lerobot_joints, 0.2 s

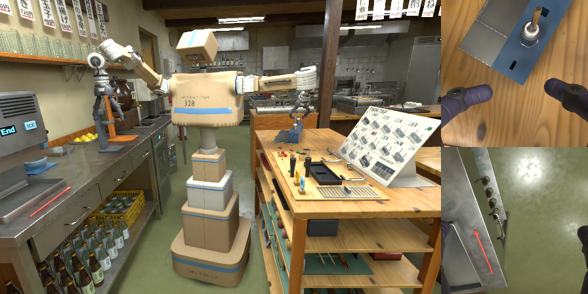R joints 129 7 -143 51 -83 57 29, 488 -283 1139, 0 0 -100, 0 100 0, 126, tips 0 -74 146, 0 74 147. L joints 99 63 72 118 70 18 19, -195 540 1024, -43 -19 -88, -43 90 1, 48, tips 0 37 137, 0 -28 131. Torso joints 529. Base. Camera 1293 495 1296, -91 -29 -30, -29 96 -4
{"right_j1.pos": 128.6, "right_j2.pos": 6.7, "right_j3.pos": -142.7, "right_j4.pos": 50.8, "right_j5.pos": -82.6, "right_j6.pos": 57.3, "right_j7.pos": 29.3, "right_grip.pos": 100, "right_thumb_x.pos": 0.0, "right_thumb_y.pos": -74.4, "right_thumb_z.pos": 146.1, "right_index_x.pos": 0.0, "right_index_y.pos": 73.6, "right_index_z.pos": 146.7, "left_j1.pos": 99.4, "left_j2.pos": 62.5, "left_j3.pos": 72.5, "left_j4.pos": 117.6, "left_j5.pos": 70.2, "left_j6.pos": 18.2, "left_j7.pos": 19.2, "left_grip.pos": 38, "left_thumb_x.pos": 0.0, "left_thumb_y.pos": 36.7, "left_thumb_z.pos": 136.8, "left_index_x.pos": 0.0, "left_index_y.pos": -27.7, "left_index_z.pos": 130.6, "t1.pos": 529.4, "forward.pos": 0.0, "left.pos": 0.0, "turn_left.pos": 0.0}

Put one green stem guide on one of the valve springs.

{"right_j1.pos": 128.7, "right_j2.pos": 6.6, "right_j3.pos": -142.9, "right_j4.pos": 50.7, "right_j5.pos": -82.7, "right_j6.pos": 57.5, "right_j7.pos": 29.2, "right_grip.pos": 100, "right_thumb_x.pos": 0.0, "right_thumb_y.pos": -74.4, "right_thumb_z.pos": 146.1, "right_index_x.pos": 0.0, "right_index_y.pos": 73.6, "right_index_z.pos": 146.8, "left_j1.pos": 104.5, "left_j2.pos": 54.8, "left_j3.pos": 72.2, "left_j4.pos": 122.6, "left_j5.pos": 68.9, "left_j6.pos": 20.6, "left_j7.pos": 23.1, "left_grip.pos": 29, "left_thumb_x.pos": 0.0, "left_thumb_y.pos": 27.7, "left_thumb_z.pos": 129.8, "left_index_x.pos": 0.0, "left_index_y.pos": -24.7, "left_index_z.pos": 130.5, "t1.pos": 528.9, "forward.pos": 0.0, "left.pos": 0.0, "turn_left.pos": 0.0}
